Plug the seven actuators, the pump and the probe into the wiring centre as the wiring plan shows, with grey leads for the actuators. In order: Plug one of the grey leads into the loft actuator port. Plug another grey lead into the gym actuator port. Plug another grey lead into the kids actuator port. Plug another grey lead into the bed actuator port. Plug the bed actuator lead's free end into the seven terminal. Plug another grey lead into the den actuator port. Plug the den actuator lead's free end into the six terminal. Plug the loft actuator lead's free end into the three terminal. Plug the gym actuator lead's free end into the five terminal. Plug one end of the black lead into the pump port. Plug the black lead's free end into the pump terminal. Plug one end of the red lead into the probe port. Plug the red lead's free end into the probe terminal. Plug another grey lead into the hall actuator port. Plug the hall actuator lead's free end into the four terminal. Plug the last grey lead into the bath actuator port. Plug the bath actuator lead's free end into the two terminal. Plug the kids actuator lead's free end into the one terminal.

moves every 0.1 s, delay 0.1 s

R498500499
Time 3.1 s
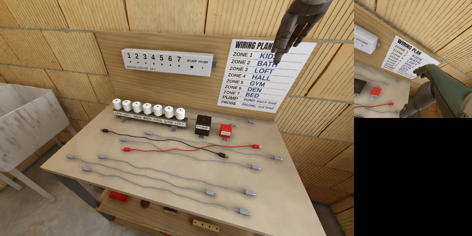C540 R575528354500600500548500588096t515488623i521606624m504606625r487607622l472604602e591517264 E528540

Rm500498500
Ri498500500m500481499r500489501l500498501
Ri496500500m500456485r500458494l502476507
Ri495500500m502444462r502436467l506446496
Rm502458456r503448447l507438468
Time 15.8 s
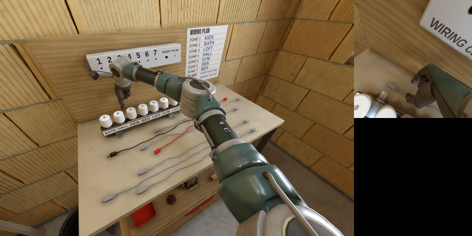C541 R431602393495598481452514587013t516527623i516566624m506543574r490540566l479539559e515556335 E467541

Rt501515496i502486496m500500497r500500497l500500497
R500499498t499498501i499502501m500500501r500500501l500500501
Rm500500502r500500501
R498501497500500501500l500500502
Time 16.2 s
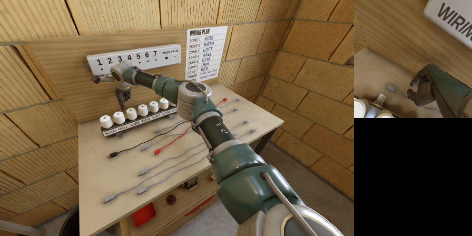C541 R430604394495598482453514587010t515529624i516565625m506543574r490540566l479539559e514557335 E467541

R492506492499500502500i499504500
R486513485498500502500
R482521481498499503500l501500500
R483525481499499503500
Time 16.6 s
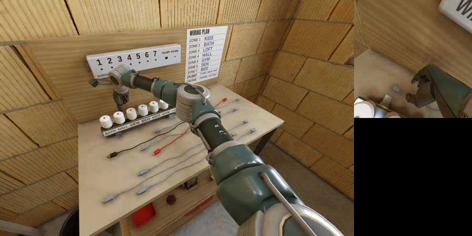C541 R425609389492598479452514586016t514525625i515569625m506543575r490540566l478539560e512560335 E467541

R491527487
R498523492
R501514496
hold
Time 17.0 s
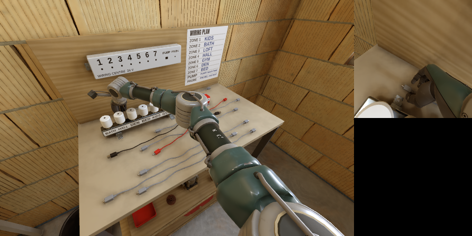C541 R423619386491597479451514586017t514524625i515569625m506543575r490540566l479539560e513566334 E467541

hold
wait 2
R500506497
R500513496e497504500
R501514496
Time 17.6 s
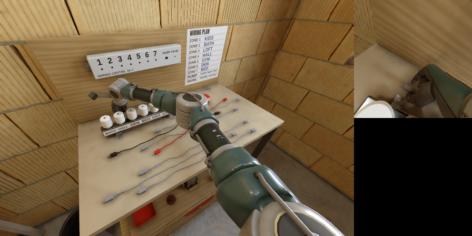C541 R423621385491597479451514586017t514524625i515569625m506543575r490540566l479539560e513566334 E467541

R501510497
R501511497i500502501
R501510497499499498500
Ri500503501
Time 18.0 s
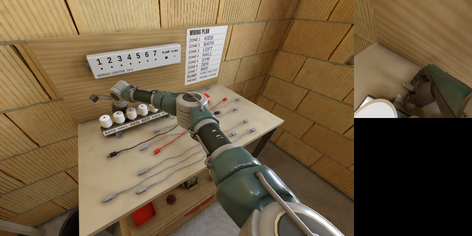C541 R422621386489597480451512586016t514524625i515567624m506543575r490540566l479539560e512566335 E467541

R501510496i500504501
Rt501505499i500501501
R501506496t501507499i500499501
R501502496i499499501
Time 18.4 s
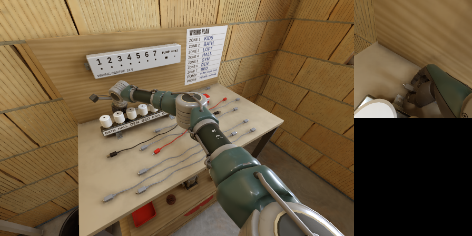C541 R422621386490598480451512586012t515528624i516566625m506543575r490540566l479539560e512566335 E467541

R501502496t500504500i499498500
Rt500503500i500496500
Ri500495500
Rt500503500
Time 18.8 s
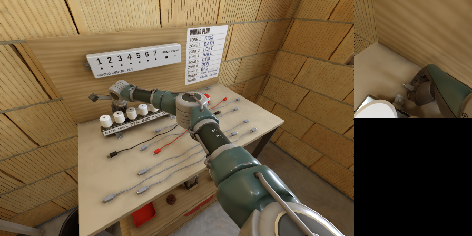C541 R422621385491597480451513586006t515532624i515564625m506543574r490540566l479539560e513565335 E467541

Rt499503500i500496500
Rt500503500i501495500
Rt500504500
Rt501504498i501495498m500500499
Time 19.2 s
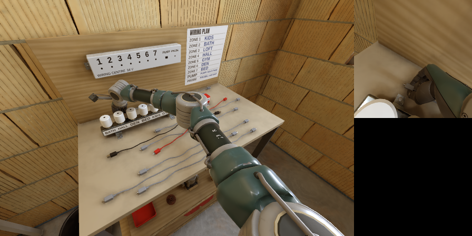C541 R423620385491597480451513586003t515534624i516561626m506543575r490540566l479539560e513565335 E467541

R500500497t501511496i501489496m500500497r500500497l500500497
R500489499t501515494i502485494
R499474501t501514495i502486495m500500497r500500497l501500497
R500458502502499500500t501509498i502491497m500500497r500500497l501501498
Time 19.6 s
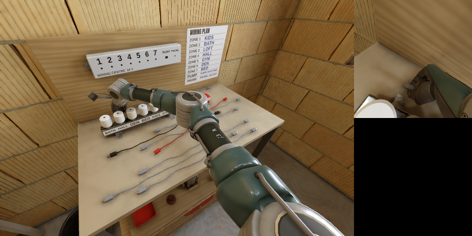C541 R423616386491597479451514586001t515536623i516560625m506543572r490540563l479539557e513563334 E467541

R502451501506497500500t501504499i501495498m500500497r500500497l501501498
R509455498511494499500m500500497l500500498
R514465495514492498500m500500497r500500497l500500498e524480505
R517472494516491498500i500495499m500500497r500501498l500500498e527482505
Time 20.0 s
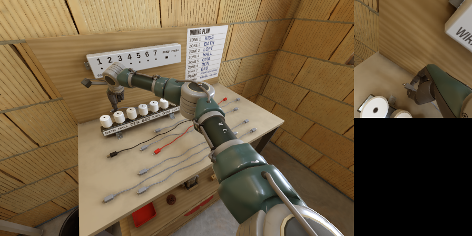C541 R426599386494599492444503583002t515535624i516560625m506544568r490540560l479540554e519555336 E467541

R517475494517491498500
R518477493517490497500
R517477493516490498500
R517477493516491498500m500501499r500501499l500501500
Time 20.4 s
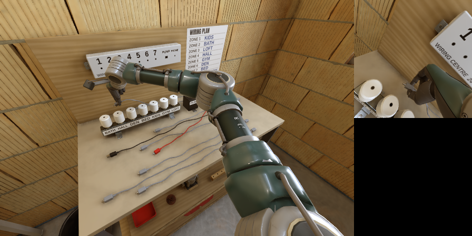C541 R434587385496598518432484572002t515535624i515561625m506544566r490541559l479540553e532549337 E467541

R518477493516491498500
R518478493516490498500
R518479494517490498500
R518481495517491497500
